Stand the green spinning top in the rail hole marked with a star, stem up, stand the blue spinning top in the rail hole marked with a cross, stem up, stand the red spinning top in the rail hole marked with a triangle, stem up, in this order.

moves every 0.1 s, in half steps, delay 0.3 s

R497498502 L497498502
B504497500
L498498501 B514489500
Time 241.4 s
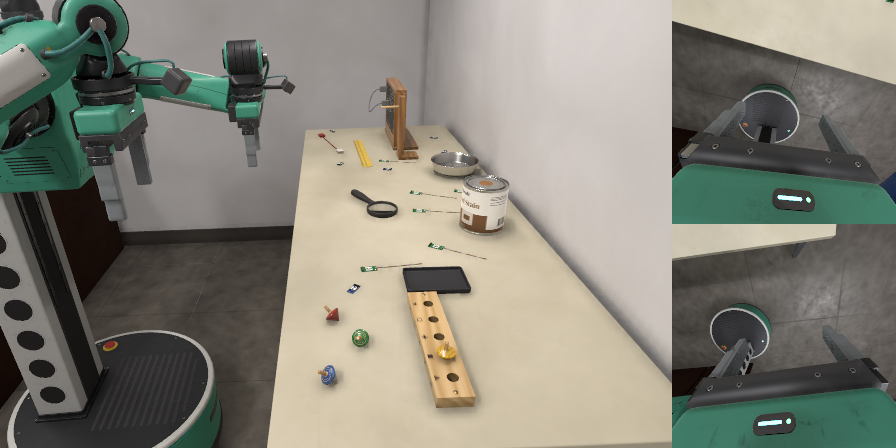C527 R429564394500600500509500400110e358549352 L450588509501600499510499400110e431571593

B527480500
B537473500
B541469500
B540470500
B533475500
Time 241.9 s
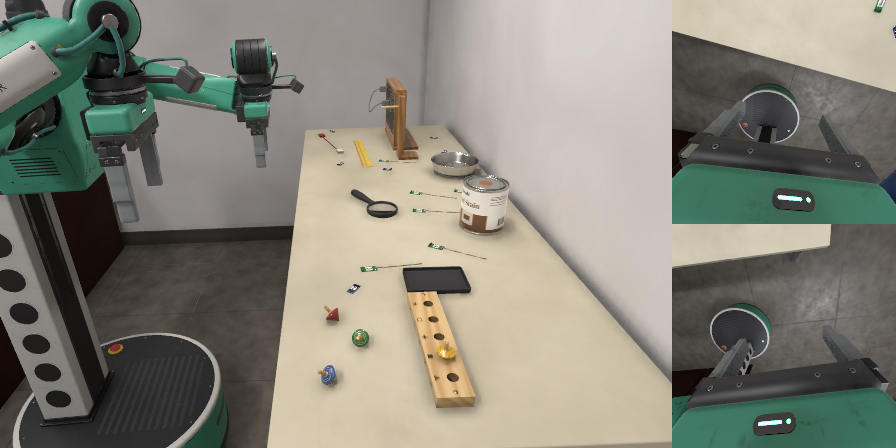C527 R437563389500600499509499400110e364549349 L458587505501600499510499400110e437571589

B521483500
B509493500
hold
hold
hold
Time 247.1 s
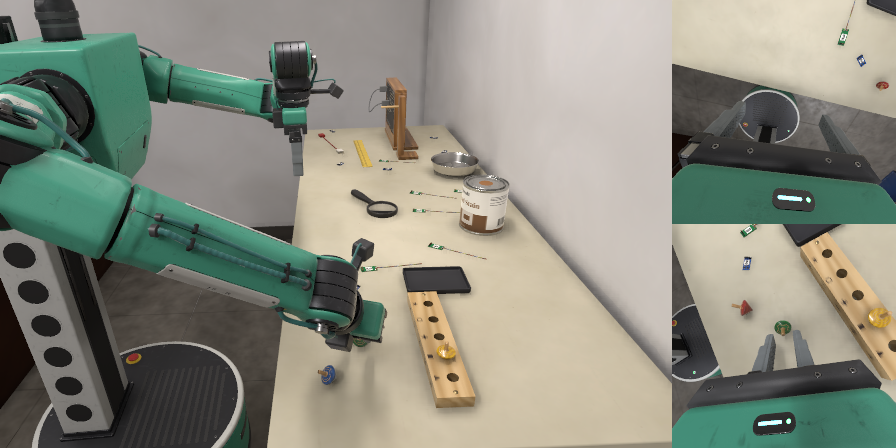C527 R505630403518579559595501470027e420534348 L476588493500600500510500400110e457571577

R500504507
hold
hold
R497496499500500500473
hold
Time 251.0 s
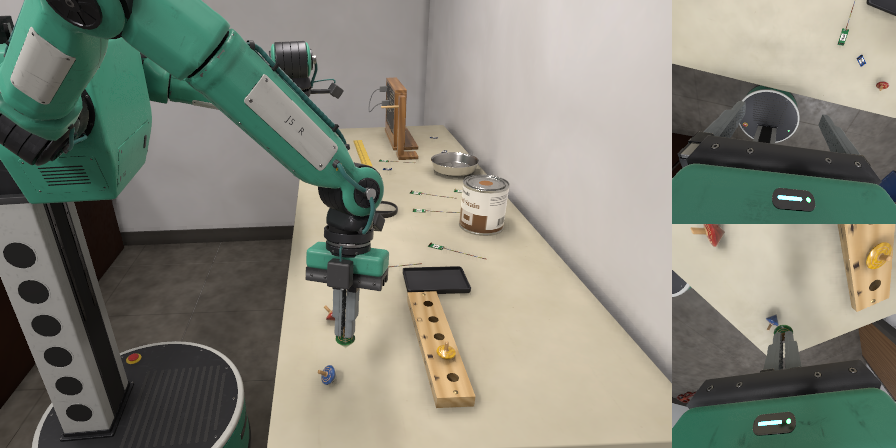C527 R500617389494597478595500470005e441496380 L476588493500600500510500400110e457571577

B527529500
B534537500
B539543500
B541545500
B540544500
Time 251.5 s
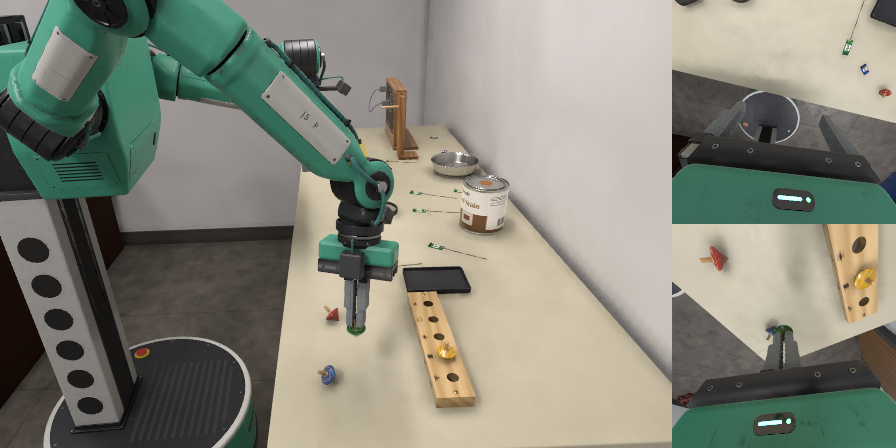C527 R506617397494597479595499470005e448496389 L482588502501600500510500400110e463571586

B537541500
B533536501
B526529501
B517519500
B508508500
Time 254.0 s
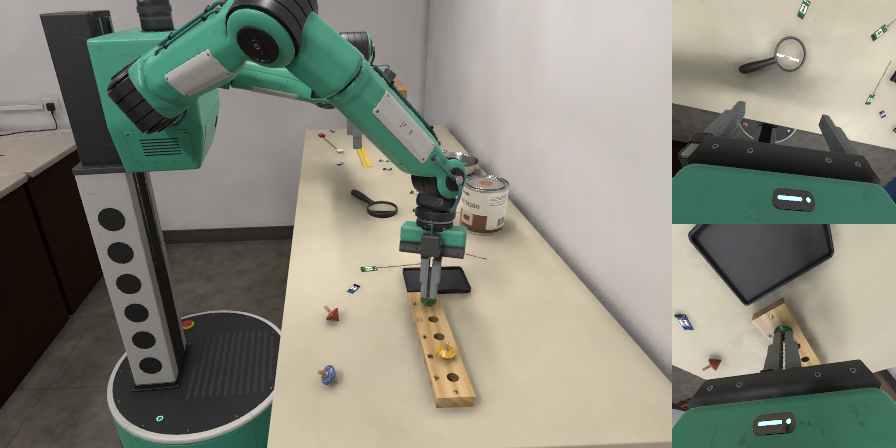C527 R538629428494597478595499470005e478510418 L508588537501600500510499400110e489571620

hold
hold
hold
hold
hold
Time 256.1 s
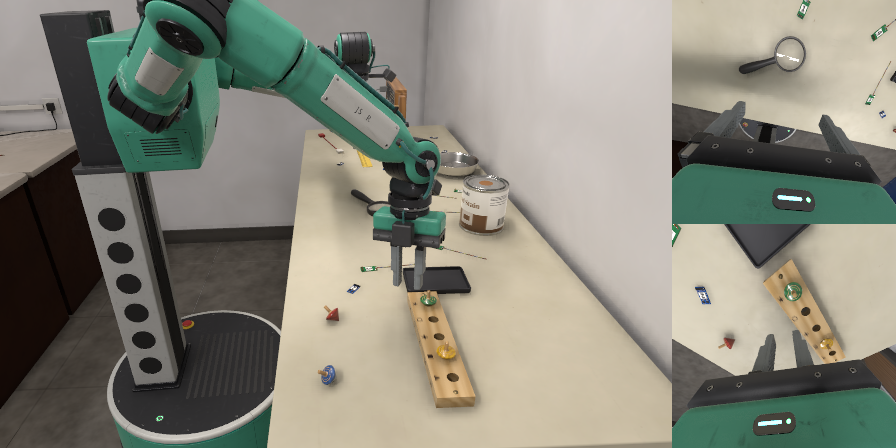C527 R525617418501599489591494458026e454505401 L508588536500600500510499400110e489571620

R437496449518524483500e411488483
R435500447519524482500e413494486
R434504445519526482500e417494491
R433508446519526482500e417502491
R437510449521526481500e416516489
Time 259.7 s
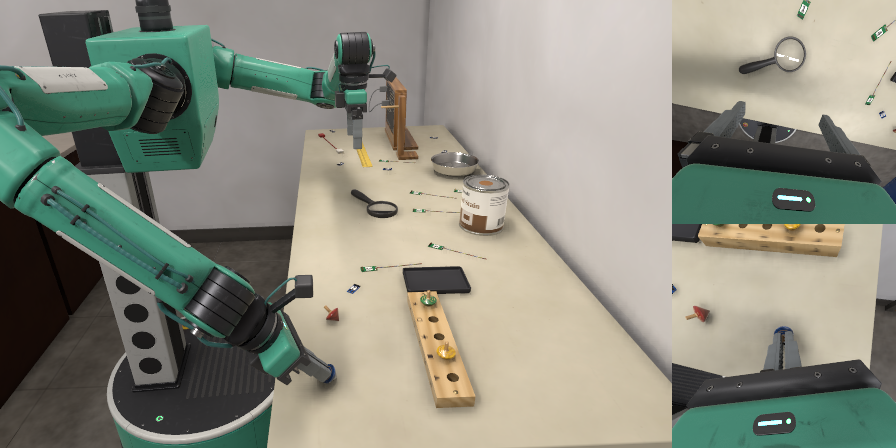C527 R493632387557579524538500408005e391528382 L508588536500600500510500400110e489571620

R553466518492510534500
R556476518492510534500
R557480517491510533500
R559486520489510534500
R561492522489512534500
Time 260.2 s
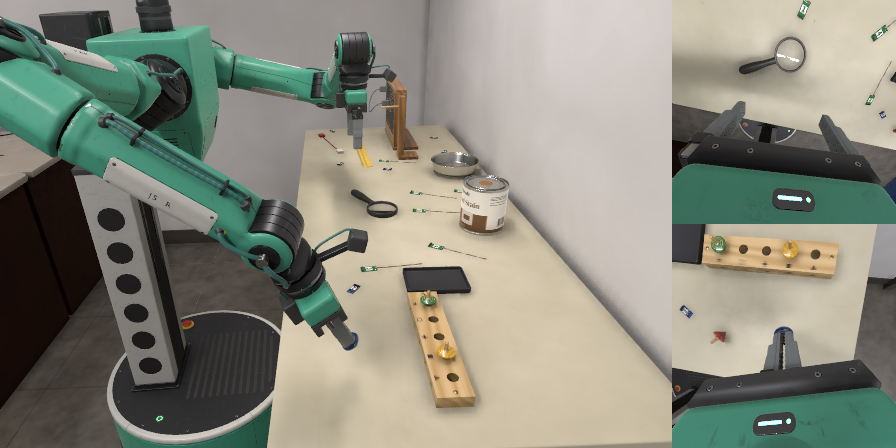C527 R503620390538591516532503405005e403518383 L508588537500600500510500400110e489572620

R560498517490512536500e589686503
R560500517491510533500
R570500525489510534500
R574506527490510536500
R569504528491506530500
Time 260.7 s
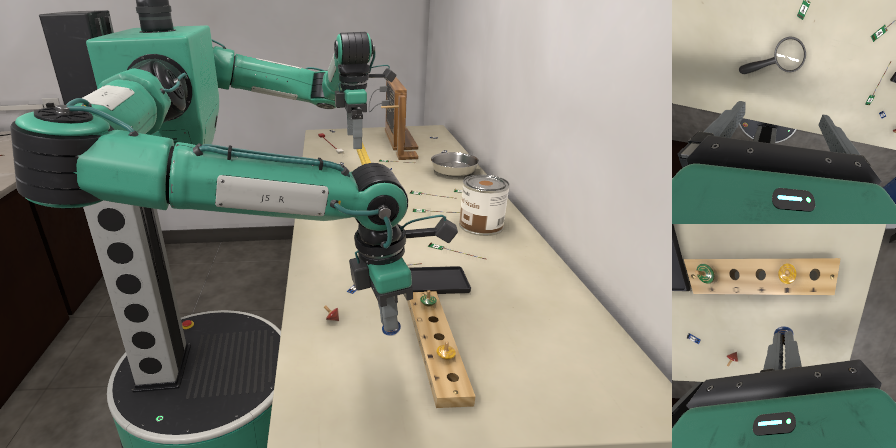C527 R519617393507600505521503402005e423548380 L508588537501600500510500400110e489572620

R553502522492504520500
R531498513495502511500
R511496505
hold
hold
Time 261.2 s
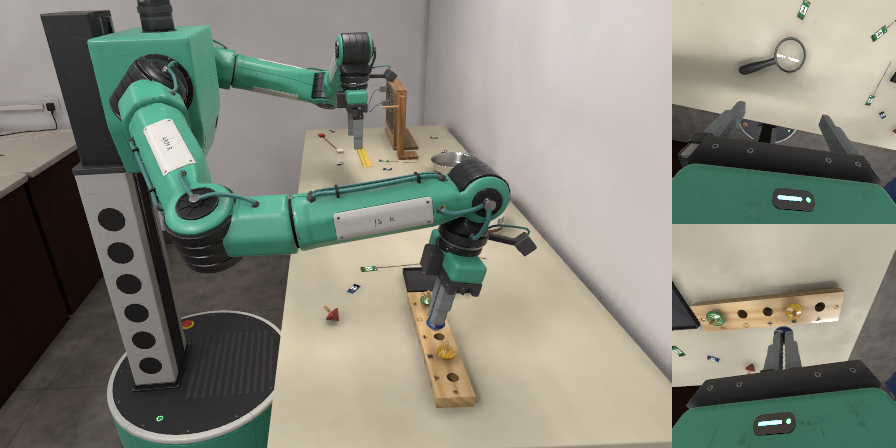C527 R537619399479598499512501401005e455575396 L509588537500600500510500400110e489571620

R499498503
hold
hold
R499496503
hold
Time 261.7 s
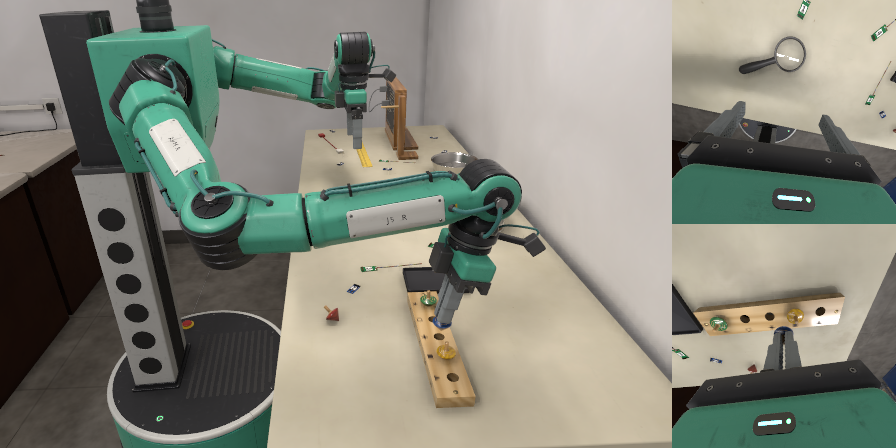C527 R538619399478597498512501401005e457575398 L508588537500600500510500400110e489571620

hold
R498508516499500498500
R499518527
R499526527499500498500
R499530520499500498500
R497528514
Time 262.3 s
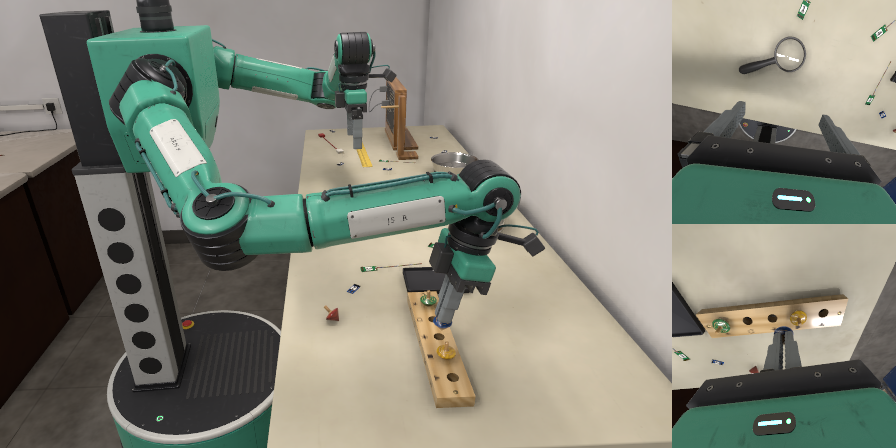C527 R539621401478598498512500401005e458575398 L508588537500600500510500400110e489571620

R498524508
R499518506
R498512504
R497506502
hold
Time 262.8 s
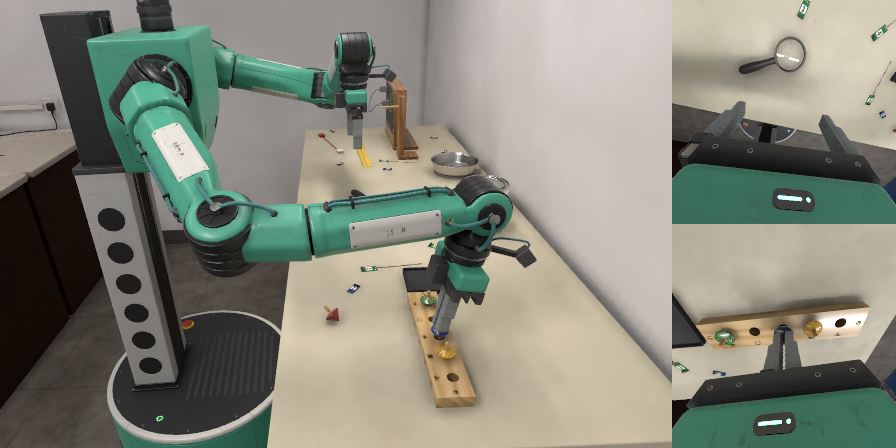C527 R539628405479598497512500401005e457579399 L508588537500600500510500400110e489571620

hold
R499500503500500500521
hold
hold
R497496502
hold
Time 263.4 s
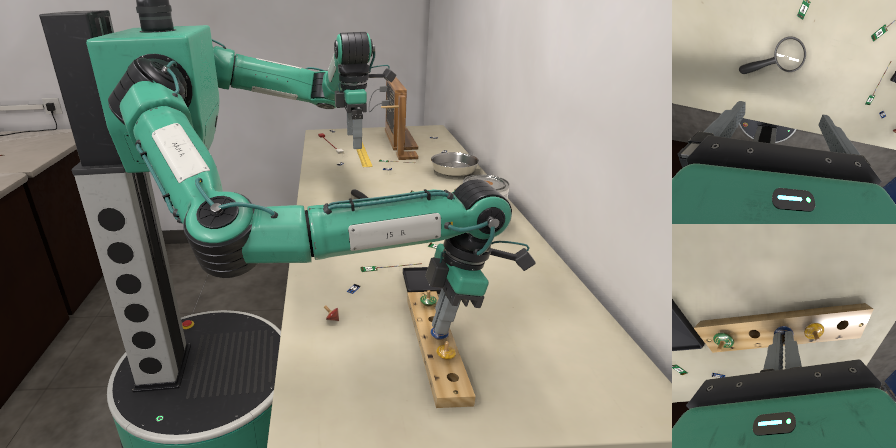C527 R539629405479598497512499401006e457580400 L508588537500600500510499400110e489571620

hold
hold
hold
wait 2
R496496501
hold
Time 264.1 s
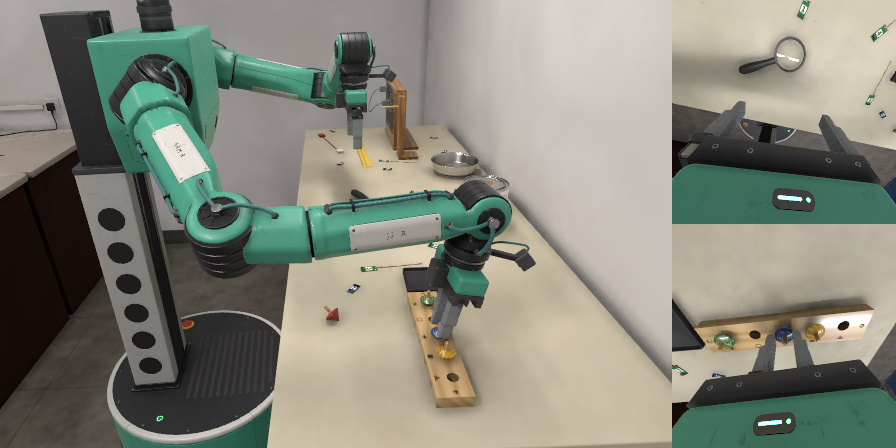C527 R539630405479598497512500401026e457580400 L508588537500600500510500400110e489571620

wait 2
R493474504
R483450511501500497500
R460440520499508491500
R437446528497514485500e433464451
R421456534498518479500e414456444
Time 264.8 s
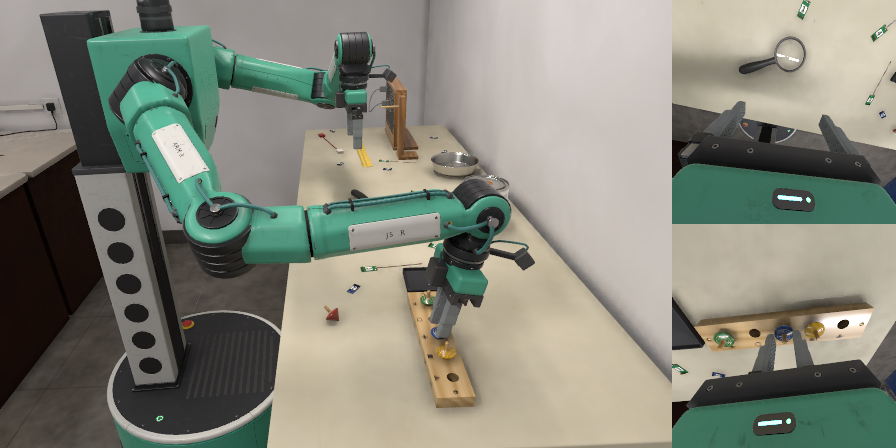C527 R539628406479598497512500401026e457579399 L508588537500600500510500400110e489571620

R414470536499522477500e403442445
R412482538498524475500
R412488538498524475500
R413494539498522475500
R415500538498522475500
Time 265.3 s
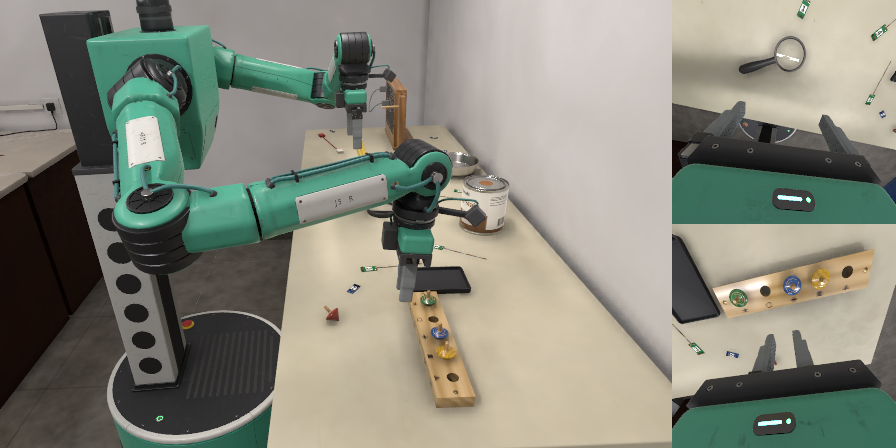C527 R523616413494600496498496400026e437568386 L508588536500600500510500400110e489571620

R415506535498524475500
R417512531499524474500e456392513
R427522528499524474500e467430512
R439528524499522477500
R461530517499518481500
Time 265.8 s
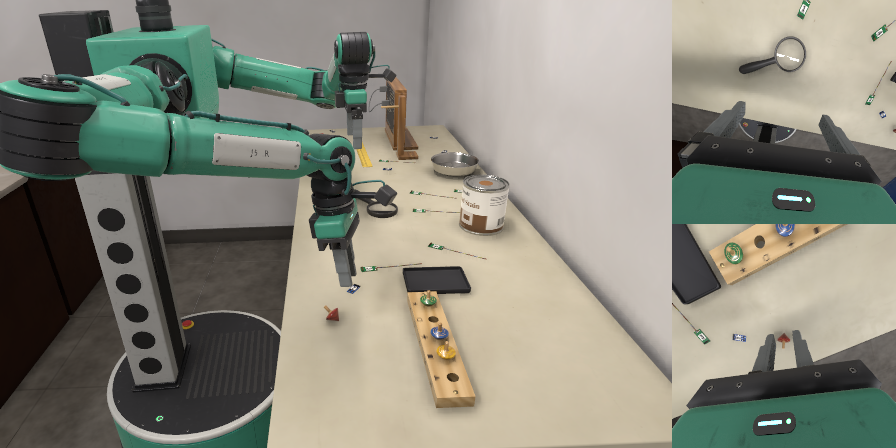C527 R500615423517598490476495403026e416531380 L508588537500600500510500400110e489571620

R482526510500514486500
R493516504499508491500
R497504502
hold
hold
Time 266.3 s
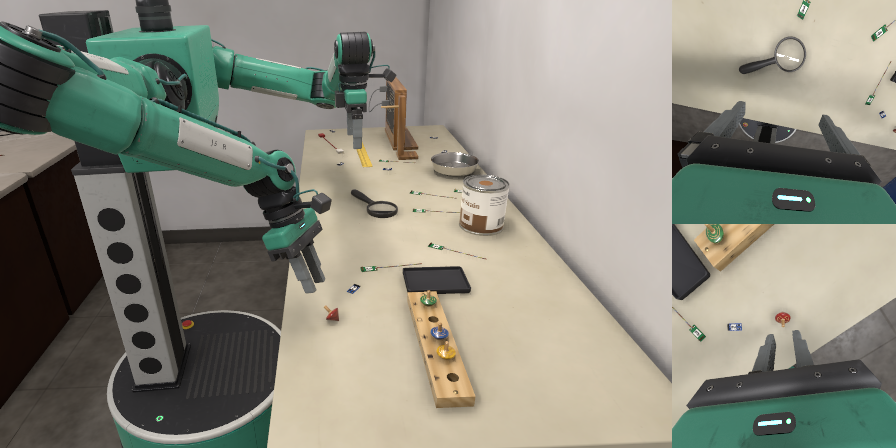C527 R488622428534593485458500409026e411522382 L508588537500600500510500400110e489571620

hold
hold
R499498498
hold
hold
hold
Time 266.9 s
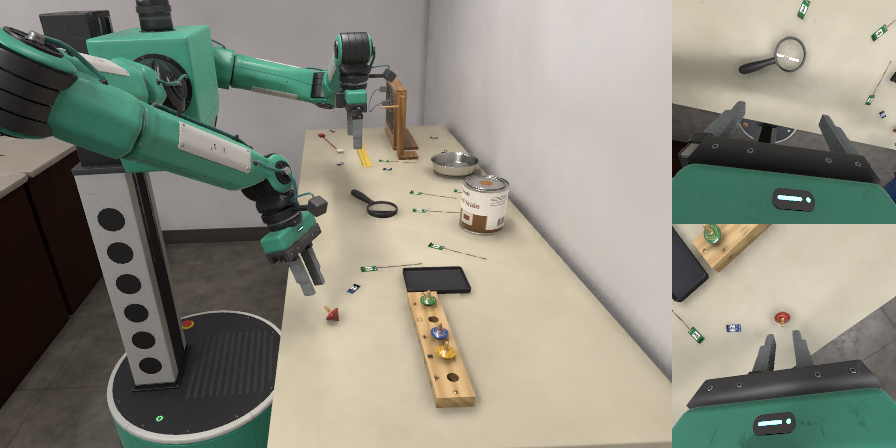C527 R488623428535592484457500410026e412522382 L508588537500600500510500400110e489571620

R508516497500498500500
R518532495499496503500
R518538495
R514534495500498500500
R509526496
R506518498
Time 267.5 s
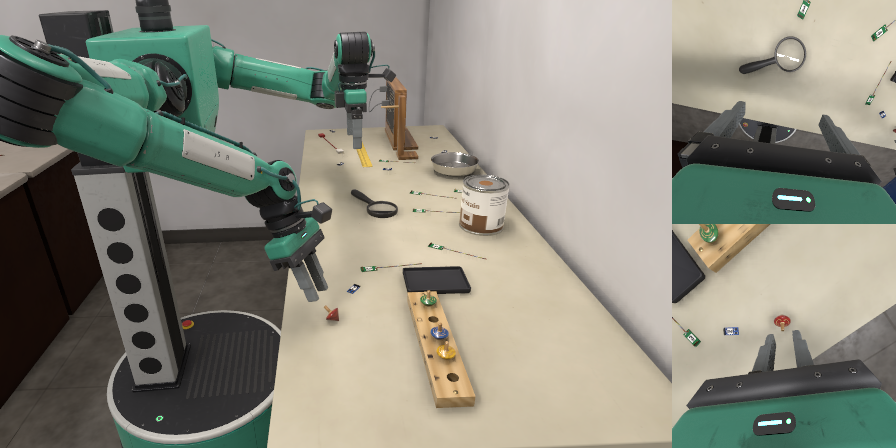C527 R490627427534593484458500409026e413526381 L508588537501600500510499400110e489571620

hold
hold
R497498502500500500474
hold
hold
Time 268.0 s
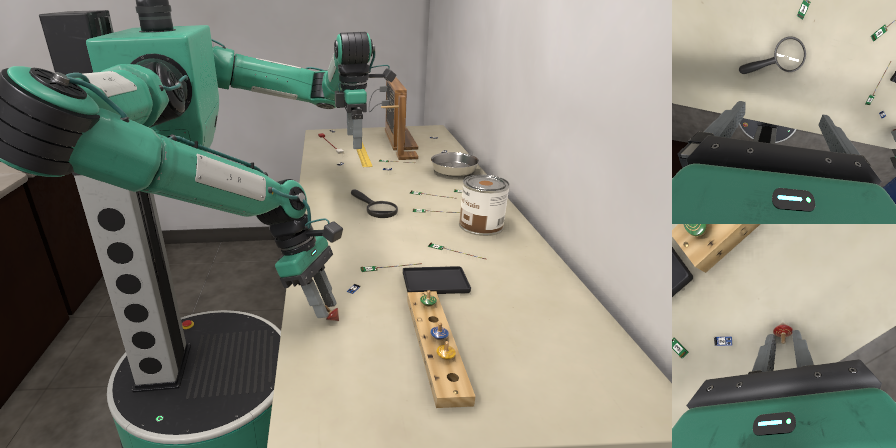C527 R493634425534593485459500409026e416533380 L508588537500600500510500400110e489571620

hold
hold
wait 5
R502474499500502500500
R506452494503504501500
R515444483509514506500
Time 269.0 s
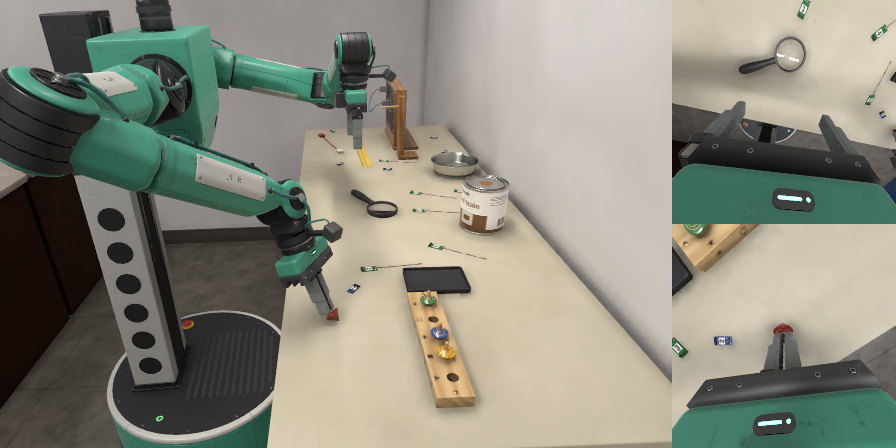C527 R493634426534593485459500409005e416533380 L508588537500600500510500400110e489571620

R523450473516524513500
R529460468522526514500
R530468465521526513500
R531474464519528514500
R533480463519528514500
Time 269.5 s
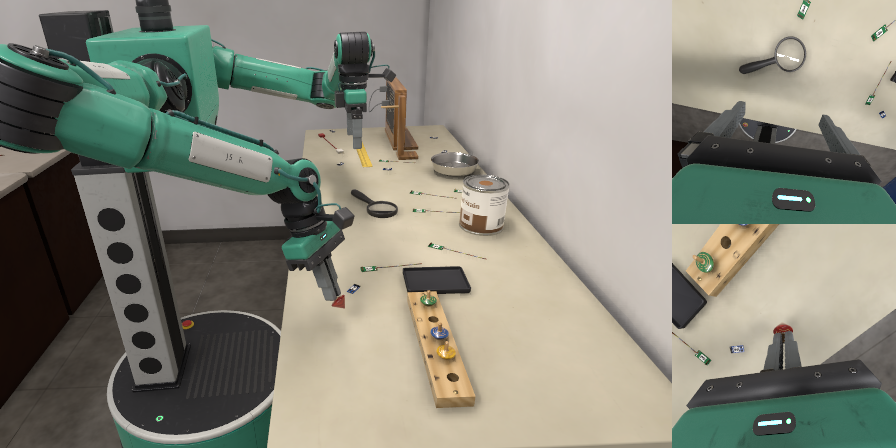C527 R497623421526596489448505415005e413527381 L508588537500600500510499400110e489571620

R533486463521528513500
R534488460521528513500
R534490460519528514500
R535490459519526514500
R535494459519526514500
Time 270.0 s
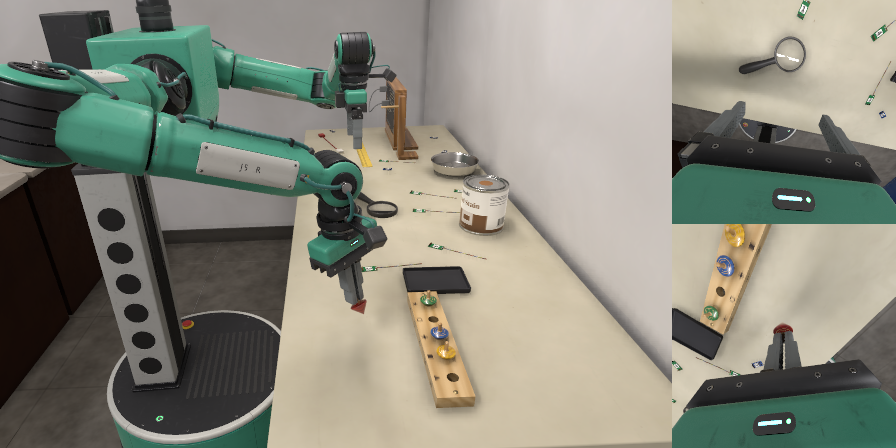C527 R506618411512599504427512433005e415531380 L508588537500600500510499400110e489571620

R537496458519528514500
R539496457519528514500
R539498454519528514500
R541500453519526514500
R541502450519526514500
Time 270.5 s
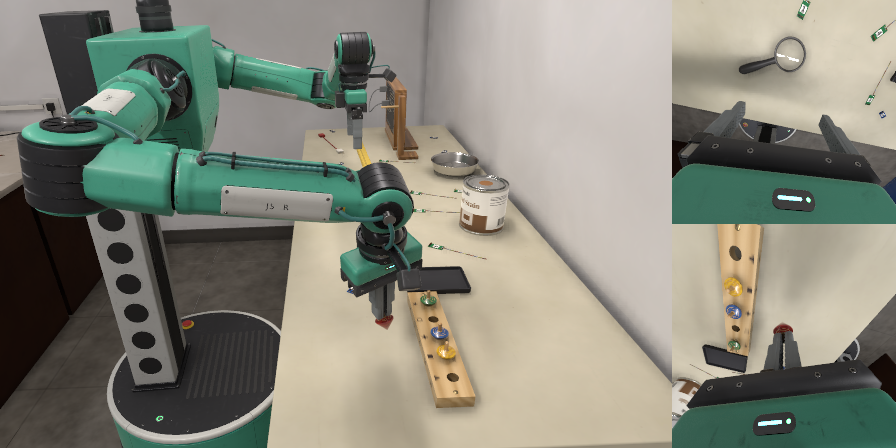C527 R516616399502598521411511457005e421546380 L508588537500600500510499400110e489571620

R545504448519528514500
R546506447516528513500
R539506454512522511500
R528502467507514507500
R514498481502508503500
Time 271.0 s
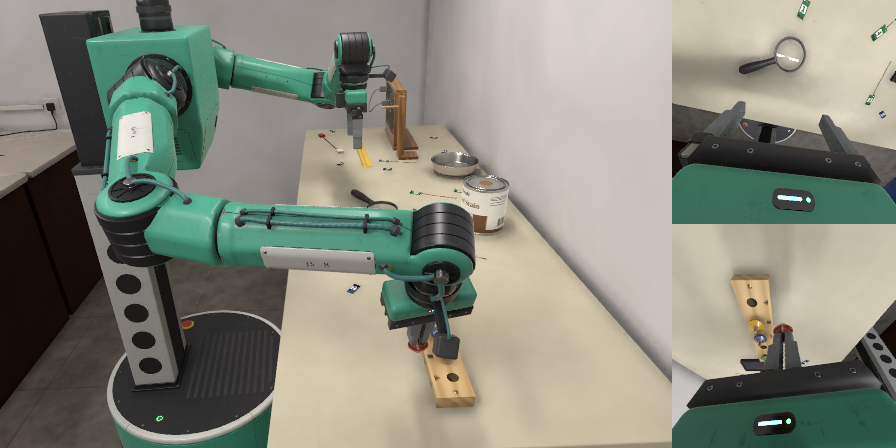C527 R528617385497591541402504483005e437566386 L508588537501600500510500400110e489571620

R503498493
hold
hold
R509506510503500501500
R522516522504500499500
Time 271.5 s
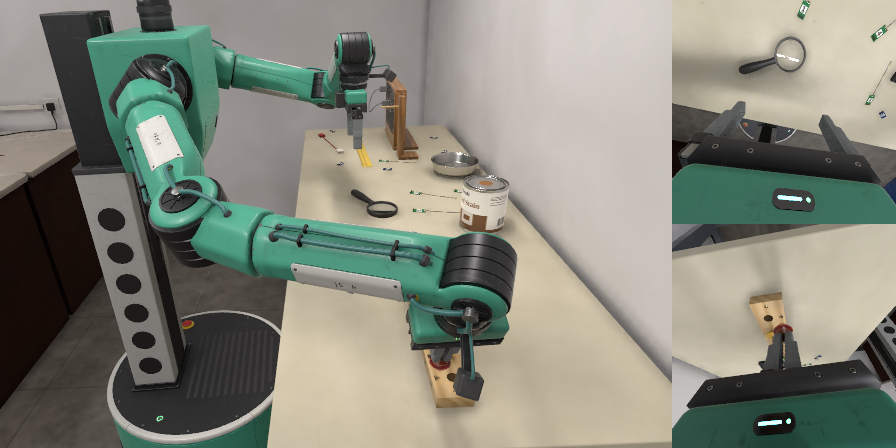C527 R534618378496589546400500492005e450570392 L508588537501600500510500400110e489571620

R524524525504500499500
R521528520503500501500
R512528514
R507524510
R501518504
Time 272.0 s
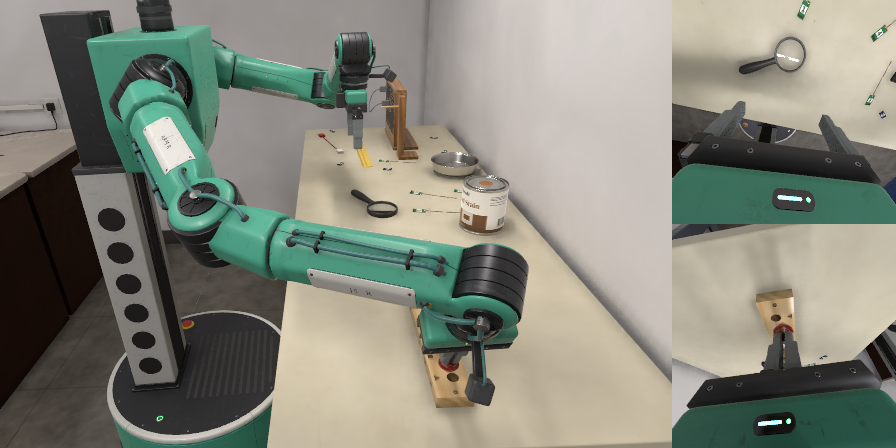C527 R538623382496587549400500492005e455572395 L508588537500600500510500400110e489571620

R499514503
hold
hold
hold
R497500502500500500521
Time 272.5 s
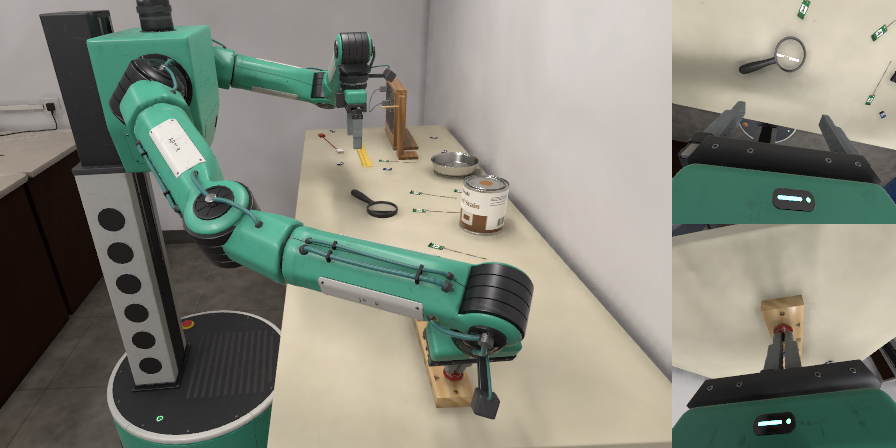C527 R540629383496587550400500492005e459575399 L508588537501600500510499400110e489571620

hold
R497498502
hold
hold
hold
hold
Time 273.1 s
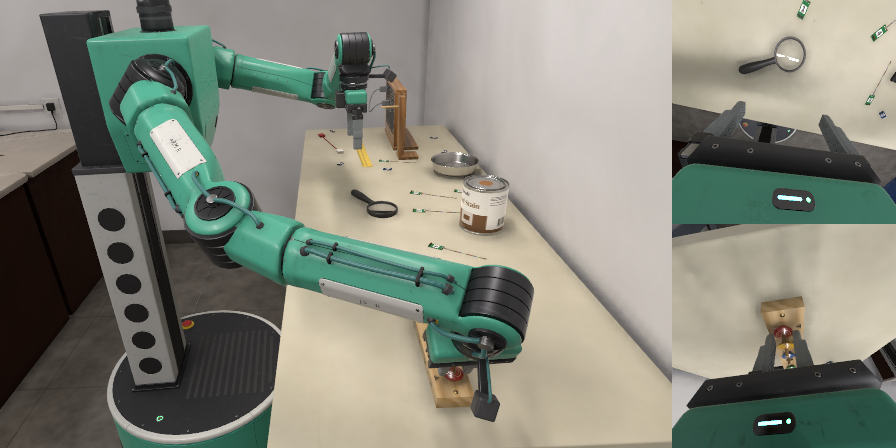C527 R540629383496587550400500492026e459575399 L508588536500600500510500400110e489571620

hold
hold
hold
R495496503
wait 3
R497474499
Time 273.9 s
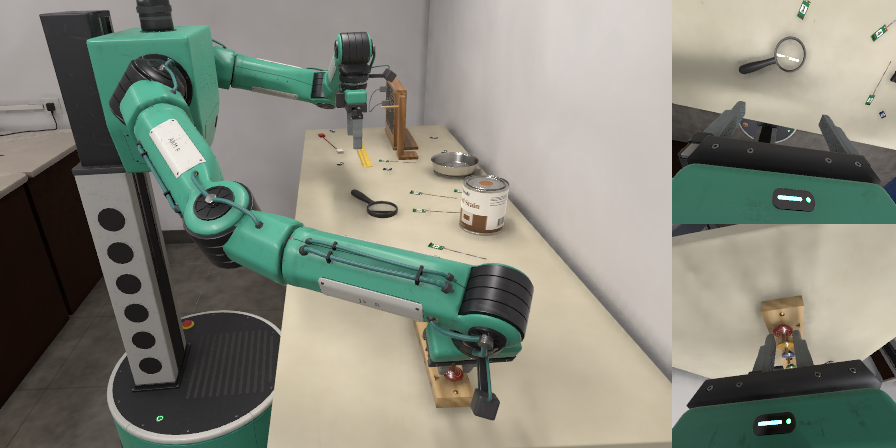C527 R540629383496587550400500492026e459575398 L508588537500600500510500400110e489571620

R494450499
R486424505e484472480
R476410514500500500540
R465410526500500500540
R461424538500500500539
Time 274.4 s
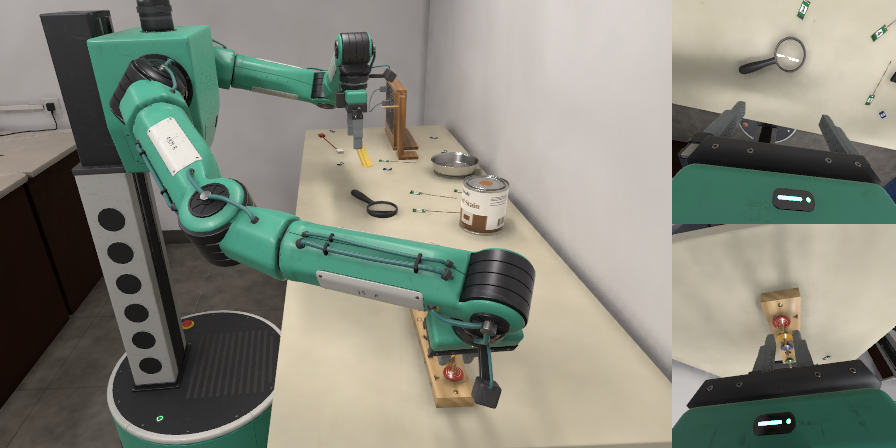C527 R540622383496587549400500492026e458573397 L508588537500600500510500400110e489571620

R462444537
R469462528503500501500
R481478515
R493492507
hold
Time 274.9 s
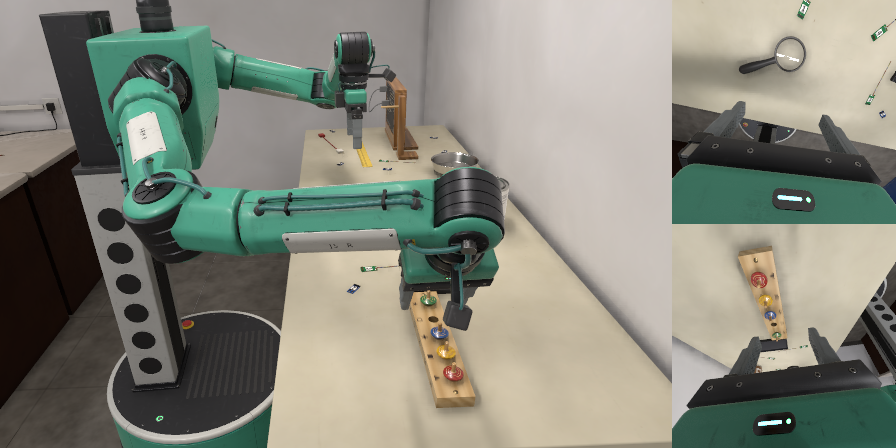C527 R531603390496587548400500492071e444566388 L508588537500600500510499400110e489572620

hold
hold
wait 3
R497498499
hold
hold
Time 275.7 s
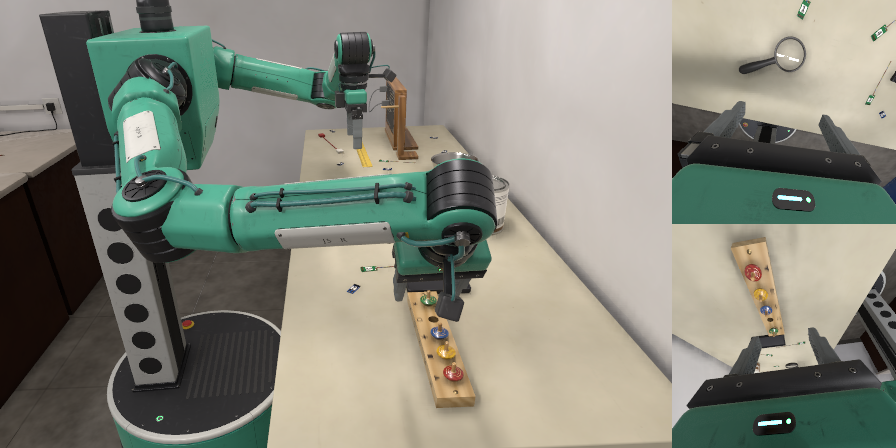C527 R530601391496587550400500492071e442565387 L508588537500600500510500400110e489572620

hold
hold
hold
hold
hold
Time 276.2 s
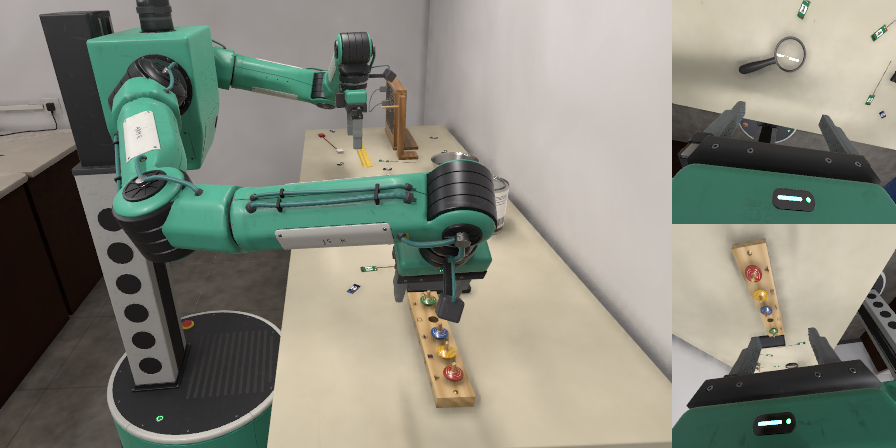C527 R530601391496587550400500492071e442565387 L508588537500600500510500400110e489572620

hold
hold
hold
hold
hold
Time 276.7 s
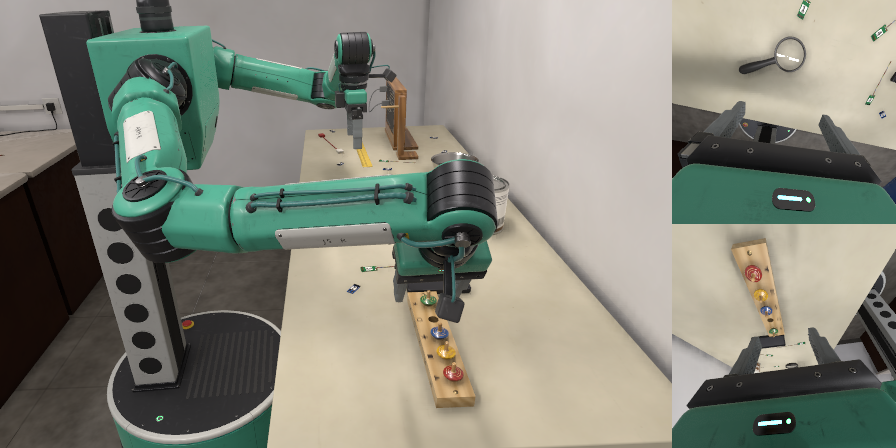C527 R530601391496587550400500492071e442565387 L508588537500600500510500400110e489572620

done
